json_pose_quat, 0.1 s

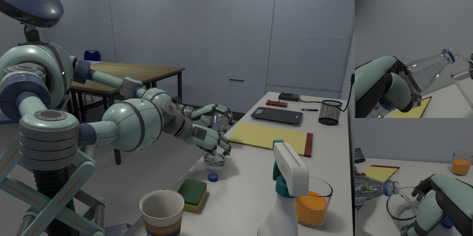R 589 -318 66, 40 48 -78, 78 -63 1, 68, tips 15 8 125, 24 93 125, 6 90 125, -10 43 56. L 680 -221 90, 64 -51 -57, -54 24 -81, 21, tips 17 -34 122, 20 -75 124, 4 -64 124, -13 -70 121. Camera 307 -1018 451, 22 91 -35, 97 -24 -2
{"right": {"position": [0.589, -0.318, 0.066], "rotation": [0.136, -0.852, -0.407, -0.299], "gripper": 0.068, "thumb": [0.015, 0.008, 0.125], "index": [0.024, 0.093, 0.125], "middle": [0.006, 0.090, 0.125], "ring": [-0.010, 0.043, 0.056]}, "left": {"position": [0.680, -0.221, 0.090], "rotation": [0.167, -0.444, 0.768, -0.430], "gripper": 0.021, "thumb": [0.017, -0.034, 0.122], "index": [0.020, -0.075, 0.124], "middle": [0.004, -0.064, 0.124], "ring": [-0.013, -0.070, 0.121]}}

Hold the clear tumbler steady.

{"right": {"position": [0.589, -0.318, 0.065], "rotation": [0.136, -0.852, -0.408, -0.299], "gripper": 0.054, "thumb": [0.013, 0.025, 0.124], "index": [0.023, 0.085, 0.127], "middle": [0.006, 0.081, 0.125], "ring": [-0.010, 0.042, 0.056]}, "left": {"position": [0.679, -0.219, 0.092], "rotation": [0.174, -0.440, 0.771, -0.426], "gripper": 0.006, "thumb": [0.018, -0.052, 0.116], "index": [0.020, -0.069, 0.124], "middle": [0.004, -0.060, 0.123], "ring": [-0.013, -0.068, 0.121]}}
